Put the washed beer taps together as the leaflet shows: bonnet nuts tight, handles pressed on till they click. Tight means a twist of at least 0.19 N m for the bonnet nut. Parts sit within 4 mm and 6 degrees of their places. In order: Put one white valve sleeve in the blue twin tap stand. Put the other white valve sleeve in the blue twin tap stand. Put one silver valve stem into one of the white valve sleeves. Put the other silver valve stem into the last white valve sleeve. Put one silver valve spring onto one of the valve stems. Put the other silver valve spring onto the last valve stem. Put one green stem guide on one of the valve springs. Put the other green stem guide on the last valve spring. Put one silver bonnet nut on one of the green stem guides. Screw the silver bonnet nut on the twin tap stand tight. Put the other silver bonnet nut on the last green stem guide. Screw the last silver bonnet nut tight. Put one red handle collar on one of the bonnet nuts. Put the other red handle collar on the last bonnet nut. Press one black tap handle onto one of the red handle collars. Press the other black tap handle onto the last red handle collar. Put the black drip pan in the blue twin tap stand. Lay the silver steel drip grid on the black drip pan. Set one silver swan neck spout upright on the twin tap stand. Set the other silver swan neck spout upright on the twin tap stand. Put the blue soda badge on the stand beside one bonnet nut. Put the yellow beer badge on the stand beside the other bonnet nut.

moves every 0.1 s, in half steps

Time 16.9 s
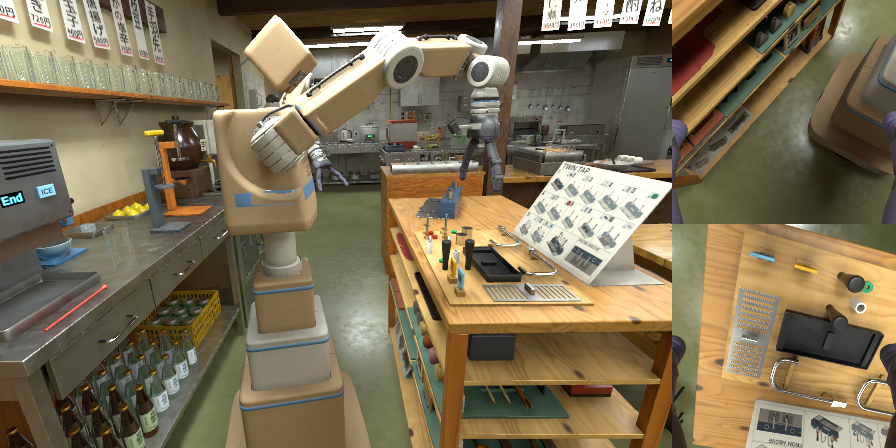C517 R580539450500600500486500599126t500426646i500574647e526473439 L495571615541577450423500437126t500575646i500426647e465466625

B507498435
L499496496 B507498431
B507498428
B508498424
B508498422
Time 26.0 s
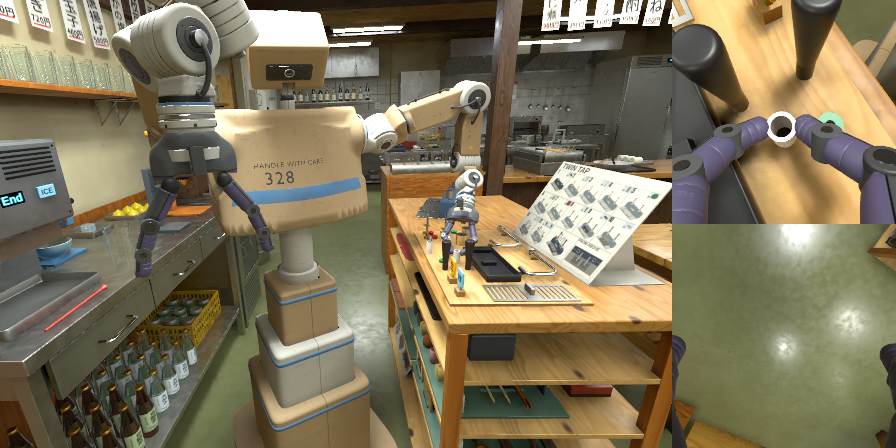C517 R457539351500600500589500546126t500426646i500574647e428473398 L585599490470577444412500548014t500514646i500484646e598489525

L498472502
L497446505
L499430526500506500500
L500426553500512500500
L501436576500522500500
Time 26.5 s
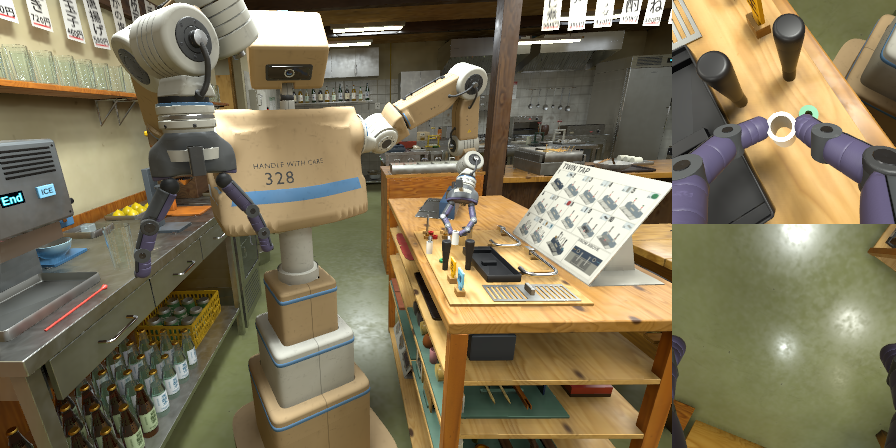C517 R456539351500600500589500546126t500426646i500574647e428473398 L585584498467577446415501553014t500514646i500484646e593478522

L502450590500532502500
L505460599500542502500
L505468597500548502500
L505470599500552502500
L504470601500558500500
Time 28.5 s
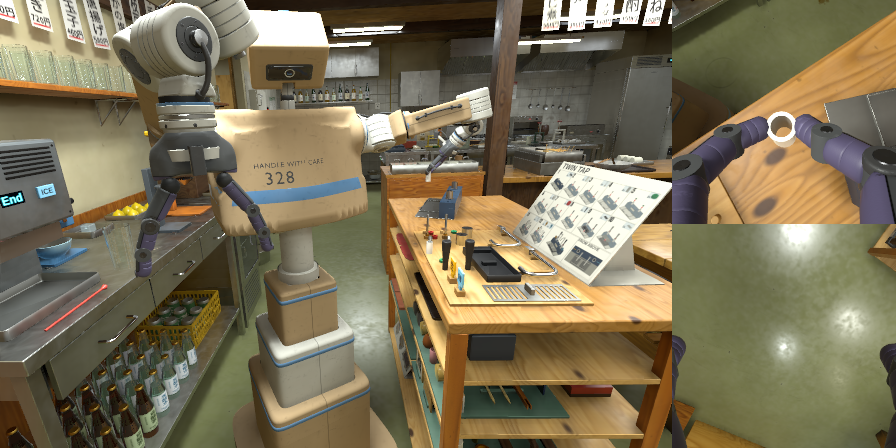C517 R456539351500600500589500546126t500426646i500574647e428473398 L589556595447577536557501582014t500514646i500484646e600496520

hold
L498498502502500500500
hold
hold
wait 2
L496496499
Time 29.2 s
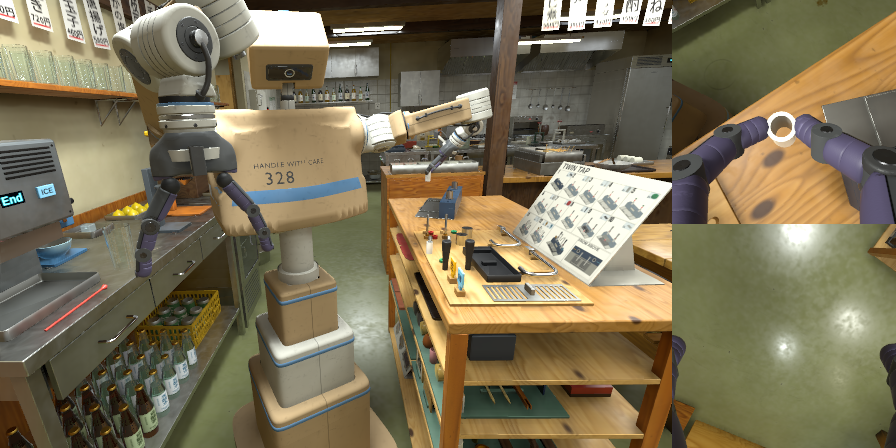C517 R457539351500600500589500546126t500426646i500574647e428473398 L590556596447577537557500582014t500514646i500484646e600496520

hold
L498496500
hold
hold
hold
B498501498
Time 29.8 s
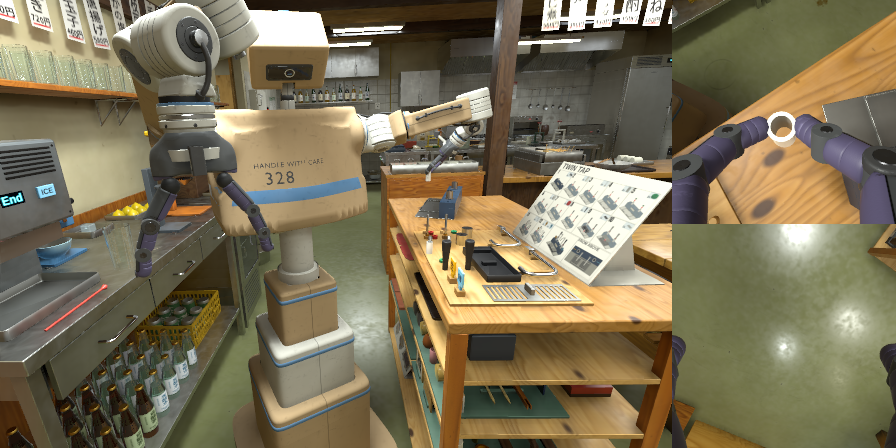C517 R457539351500600500589500546126t500426646i500574647e428473398 L590556595447577537557500582014t500514646i500484646e600496520

B491505494
B482511489
B472517483
B465521478
B458526474
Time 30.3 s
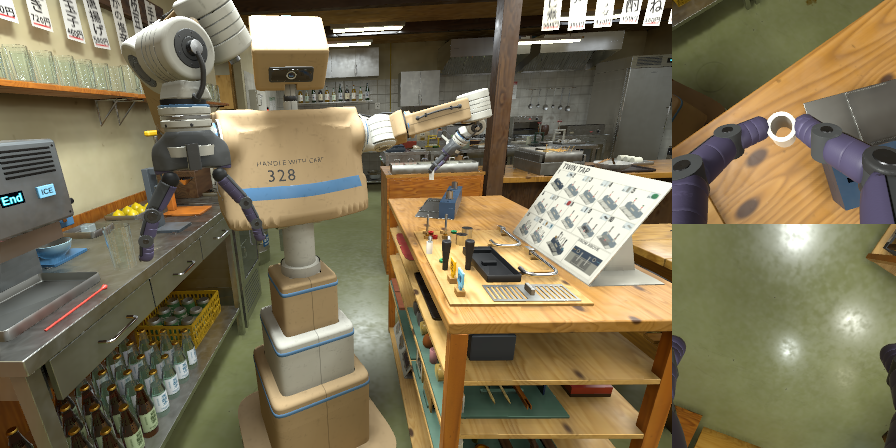C517 R450539365500600500591500541126t500426646i500574647e424473414 L596556602449577539561500579014t500514646i500484646e602496528

B454528472
B451529470
B451530470
B451530470
B455528472
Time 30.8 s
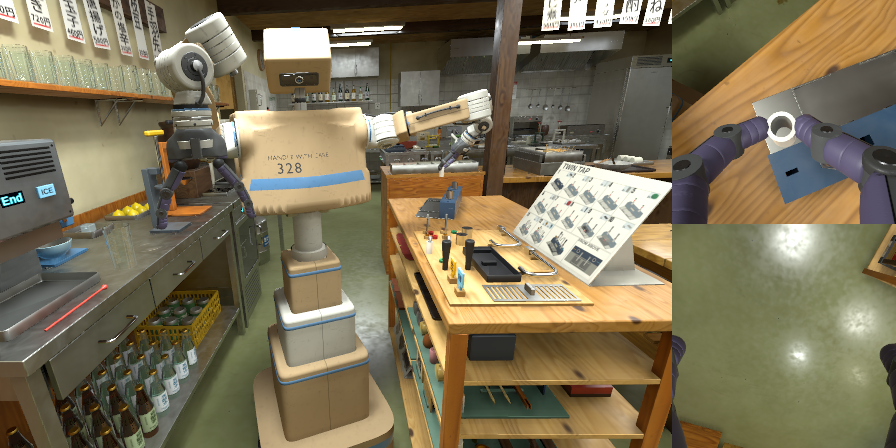C517 R439539398500600500595500531126t500426646i500574647e419473450 L611556618454577545570500572014t500514646i500484646e608496542

B461524476
B467520480
B475515484
B485509490
hold
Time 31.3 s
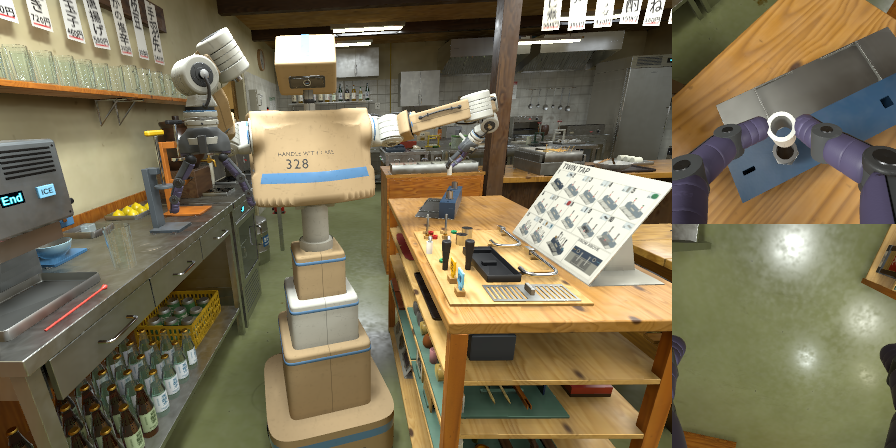C517 R434539419500600500597500524126t500426646i500574647e418474471 L621556626457577548574500567014t500514646i500484646e613496549

hold
L496500497 B500500500
L500518500
L502536502
L503542496
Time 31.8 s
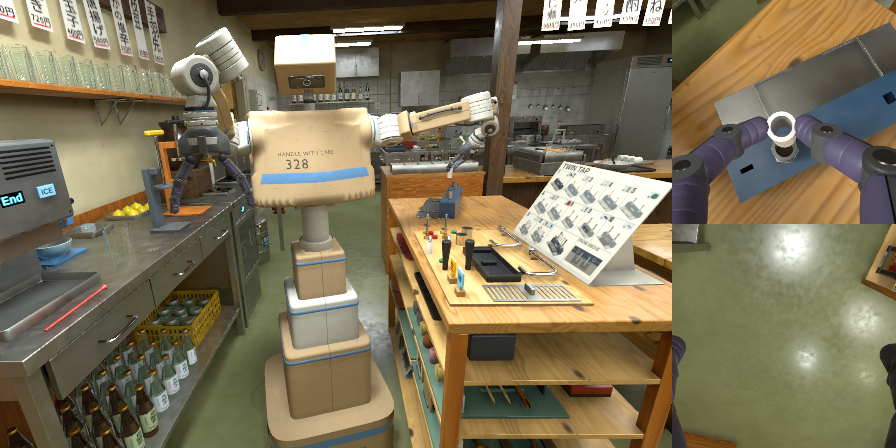C517 R434539419500600500597500524126t500426646i500574647e418473472 L621560625457577548574500567014t500514646i500484646e614498550

L502540492
L499534494
L498522498
L498510502
hold
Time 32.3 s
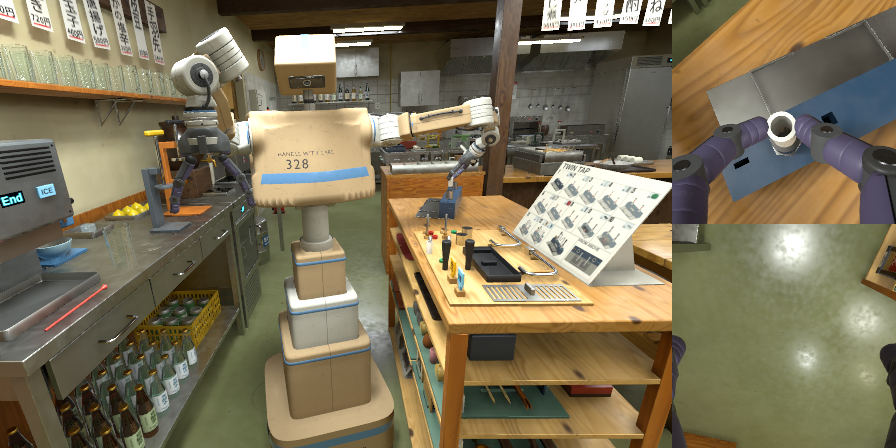C517 R434539419500600500597500524126t500426646i500574647e418473472 L622568624457576548574500567014t500514646i500484646e614501549

hold
hold
L498510502
L497522504
L497524504
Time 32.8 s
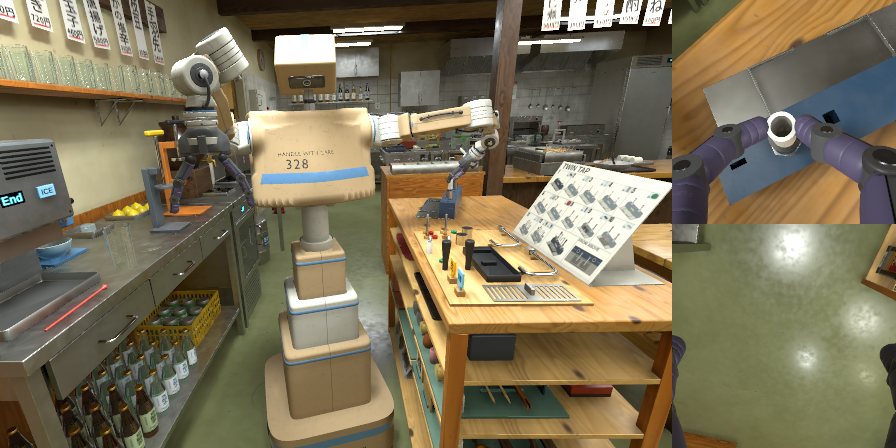C517 R434539419500600500597500524126t500426646i500574647e418473472 L622572624457577548574500567014t500514646i500484646e614503550

L497520504
L498522502
L498526502
L498524500
L498518502
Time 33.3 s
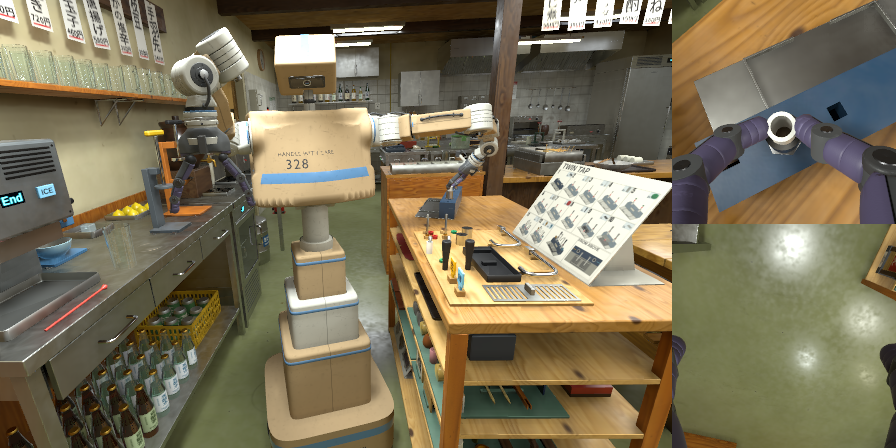C517 R434539419500600500597500524126t500426646i500574647e418473472 L622579624457577548574500567014t500514646i500484646e615506550

L498508502
hold
hold
Lt500491496i500514494
Lt500497499i500505499
Lt500501500i500499500
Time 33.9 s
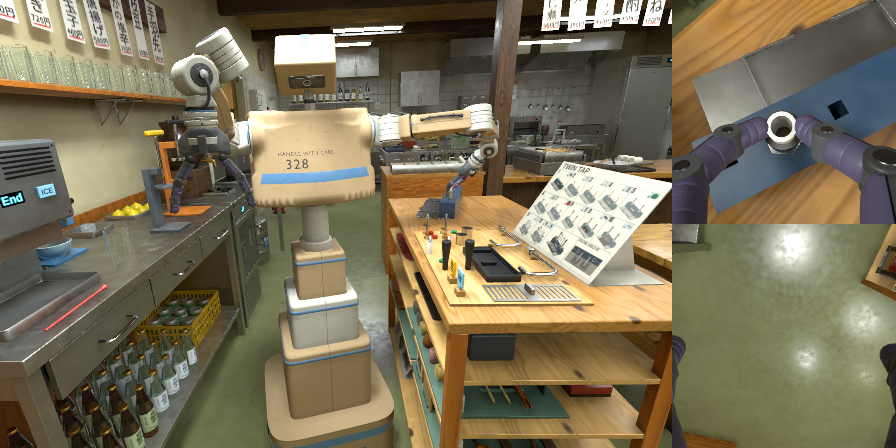C517 R434539419500600500597500524126t500426646i500574647e418473472 L622580624457577548574500567015t500514646i500483646e615507550

L498498502t500503500i500497500
Lt500505500i500495500
Lt500510500i500492500
Lt500508500i500495500
Lt500504500
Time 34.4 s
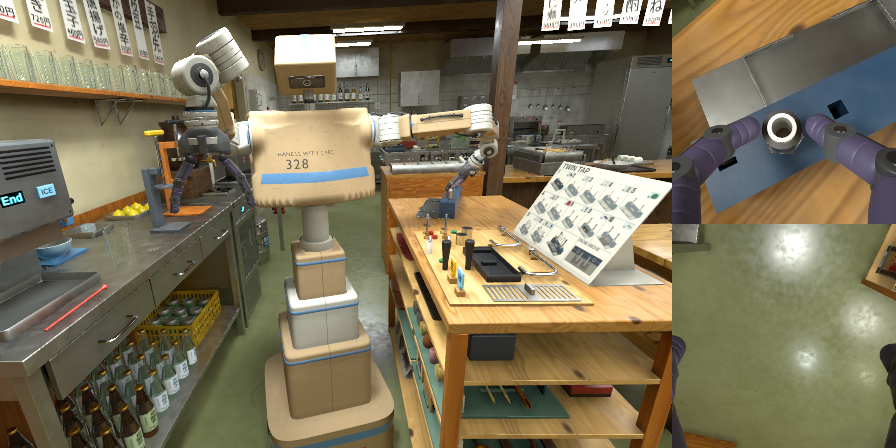C517 R434539419500600500597500524126t500426646i500574647e418473472 L622580624457577548575500567032t500524646i500476646e615507550

hold
hold
L496474497t500502500i500498500
L492454490
L477454461i500499500
L461464431
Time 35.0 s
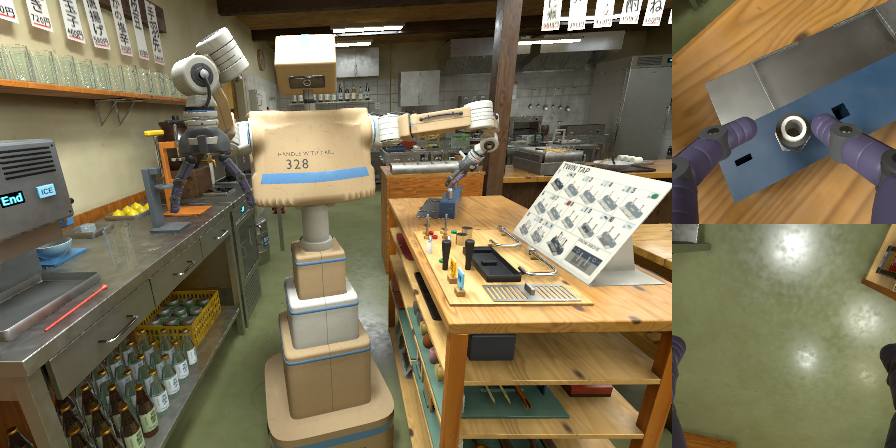C517 R434539419500600500597500524126t500426646i500574647e418473472 L620573620458577548575500566036t500527646i500474646e613503545

L454478413
L452492411
L454500413
L452502411
L452504411
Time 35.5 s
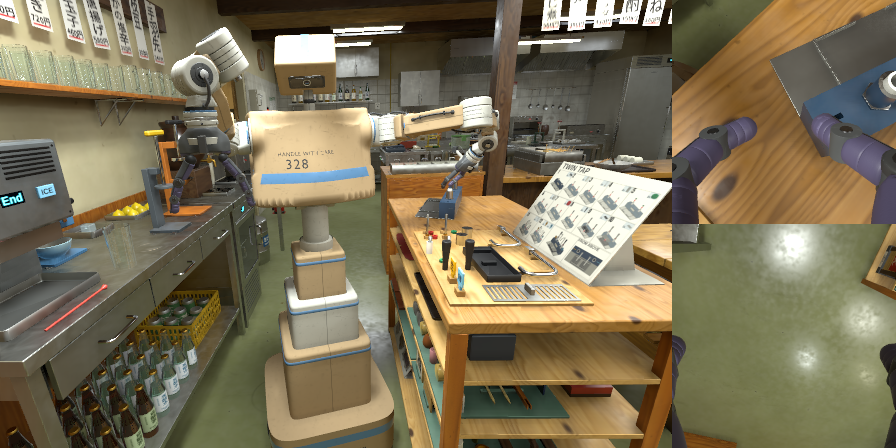C517 R434539419500600500597500524126t500426646i500574647e418473472 L608571595458577548575499566036t500527646i500474646e601501521

L453504409
L453504409
L452504411
L452504411
L452504411
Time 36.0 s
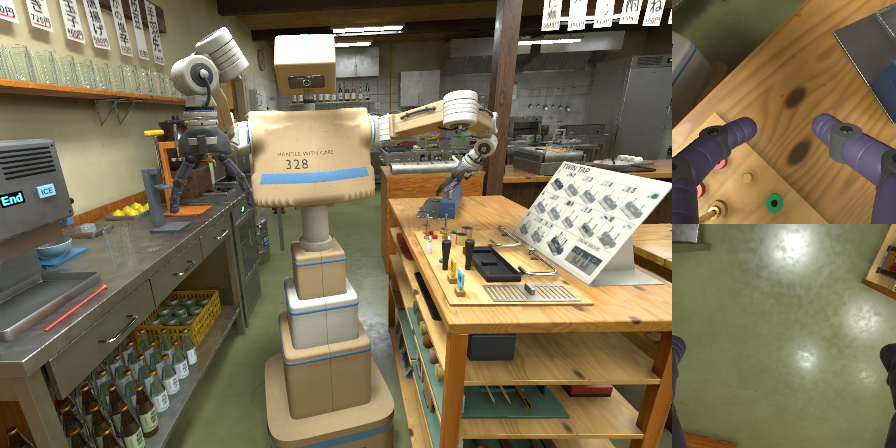C517 R434539419500600500597500524126t500426646i500574647e418473472 L596573570458577548575499566036t500527646i500474646e583498505

L452504411
L452504411
L454504411
L454504411
L454506411
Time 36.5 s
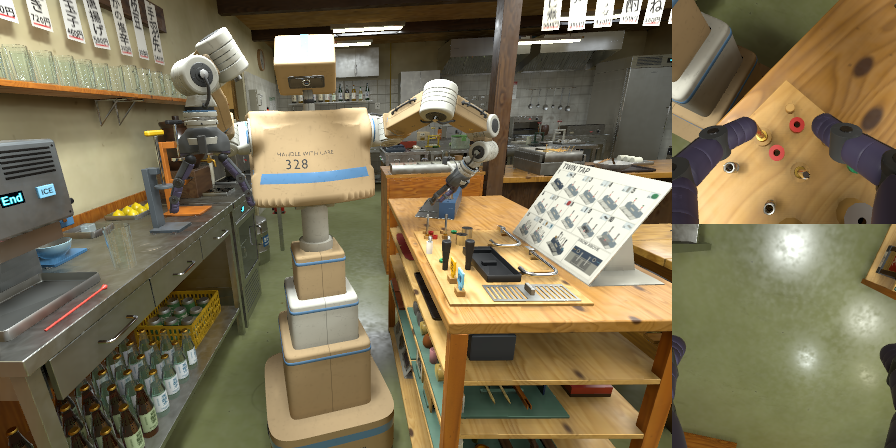C517 R434539419500600500597500524126t500426646i500574647e418473472 L584575544458576549575499566036t500527646i500474646e566492499

L456506412
L455510409
L456516414
L459528418
L462538423
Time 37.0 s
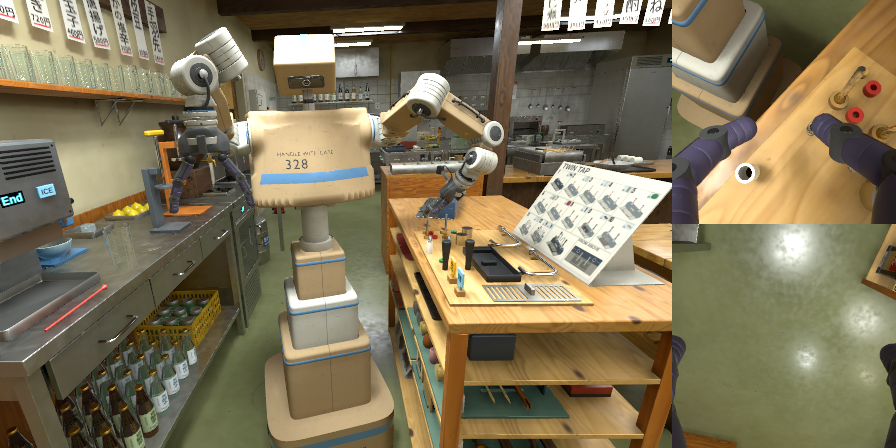C517 R434539419500600500597500524126t500426646i500574647e418473472 L572579520458576549575499566036t500527646i500474646e560489498

L473548444
L484550468
L493542486
L498528498496498499500
L500514502
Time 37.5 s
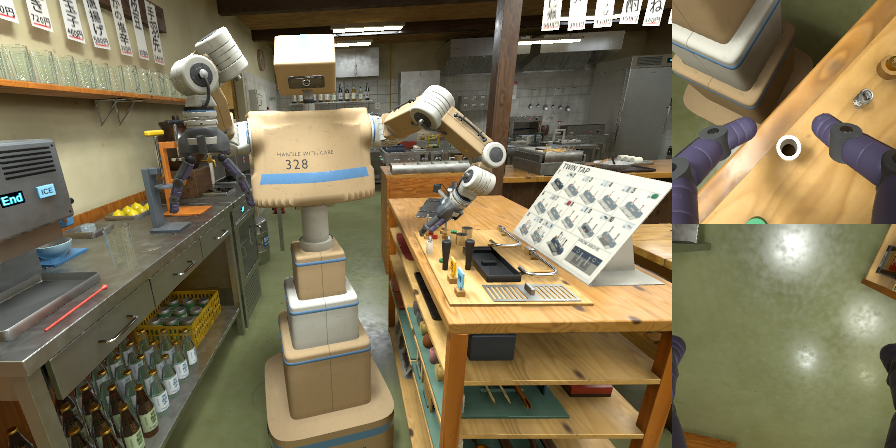C517 R434539419500600500597500524126t500426646i500574647e418473472 L568591511457576548575500567036t500527646i500474646e562497496

hold
L498498502
hold
L500500502
L509508498
L514518493
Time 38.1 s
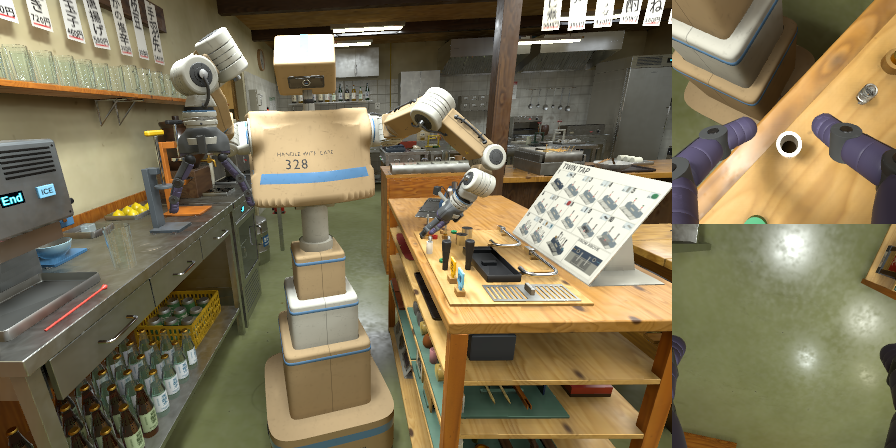C517 R434539419500600500597500524126t500426646i500574647e418473472 L569593511457577547574500567036t500527646i500474646e564498496

L511524494
L504524501500500500500
L497520504
L498512502
L498504502
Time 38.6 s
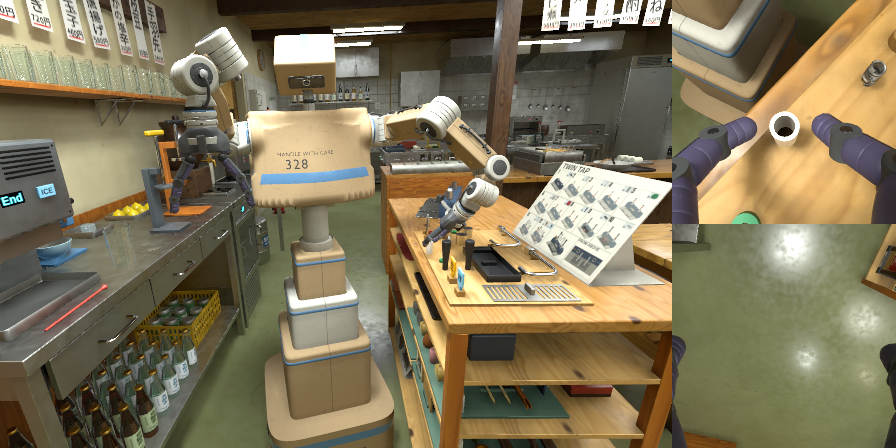C517 R434539419500600500597500524126t500426646i500574647e418473472 L570599510457576548574500567036t500527646i500474646e567504496

hold
hold
Lt500495500i500505500
hold
Lt500495500
Lt500495500i500504500
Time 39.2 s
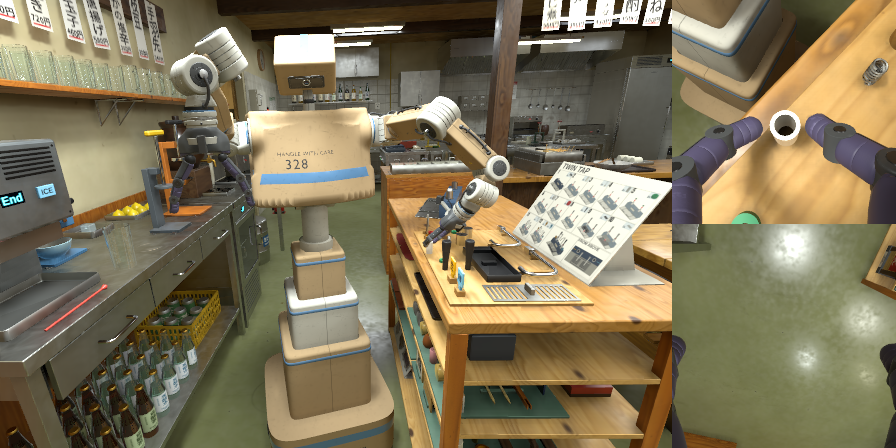C517 R434539419500600500597500524126t500426646i500574647e418473472 L570599510457577548574500567027t500522646i500478646e567504496

L499498504t500495500i500504500
Lt500495500i500504500
Lt500495500i500504500
Lt500495500i500504500
Lt500498499i500504499
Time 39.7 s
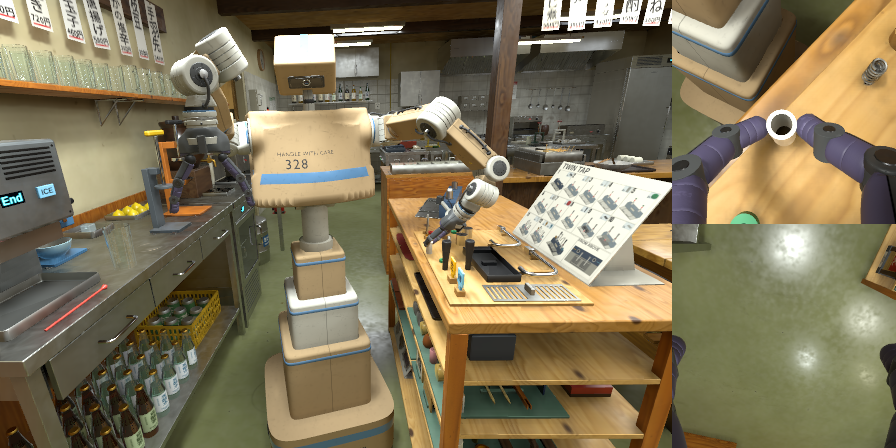C517 R434539419500600500597500524126t500426646i500574647e418473472 L570599510457577548574500567017t500516646i500482647e567504496

Lt500494497i500511496
Lt500489495i500518492
Lt500488495i500519492
Lt500487495
hold
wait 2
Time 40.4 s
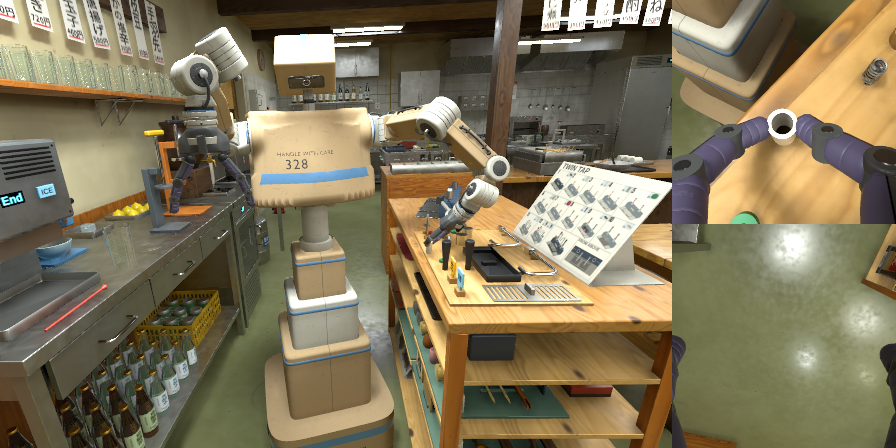C517 R434539419500600500597500524126t500426646i500574647e418473472 L570599510457577548574500567014t500515646i500484646e567504496

hold
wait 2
L499472504
L499444506
L502420513
L507408524500502500500
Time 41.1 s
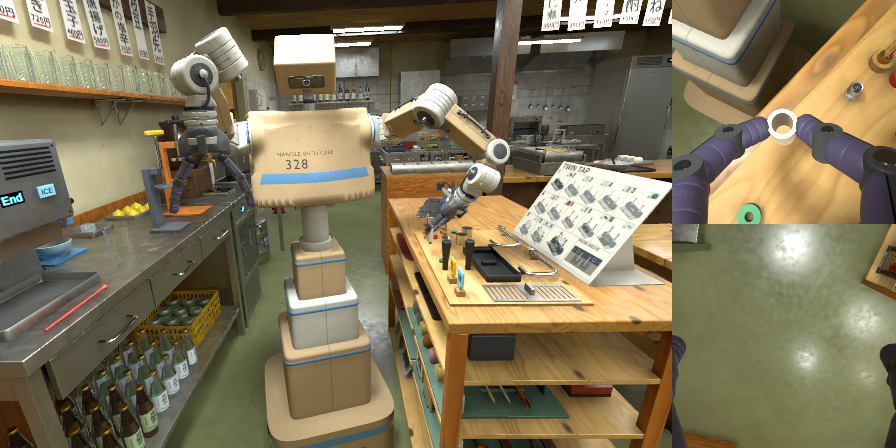C517 R434539419500600500597500524126t500426646i500574647e418473472 L571586511457577547574500567014t500515646i500484646e564495497

L517414546502504500500
L527428567502506500500e491450516
L533448582502508500500e496468511
L538464593502510500500
L542478596502510500500
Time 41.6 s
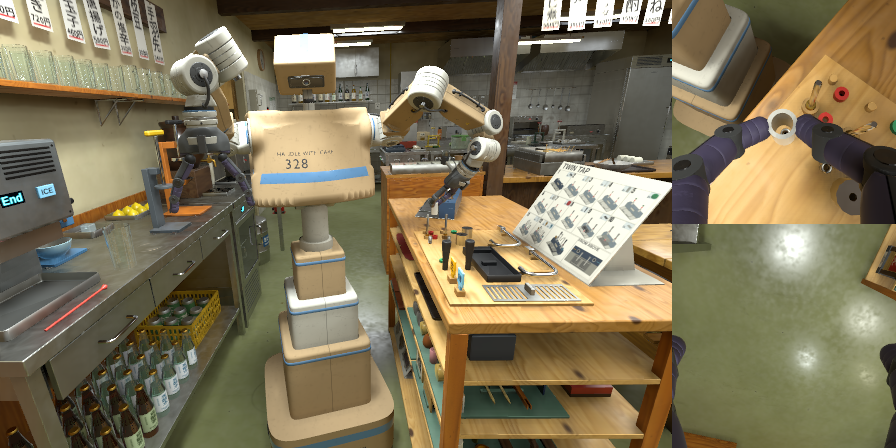C517 R434539419500600500597500524126t500426646i500574647e418473472 L580571531460577549578501562014t500515646i500484646e560484500

L542486596502510500500
L542490598502512500500
L541490600502514500500
L542490598504516499500
L542490596504516499500
